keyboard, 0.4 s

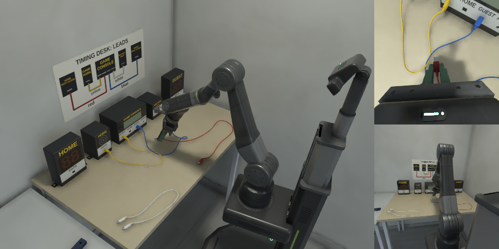R -89 1051 1288, -42 91 -1, -2 1 100, 14. Base. Camera 1131, 3 60 80, 100 -4 0

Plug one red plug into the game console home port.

> a54 f6 w22 e17 x7
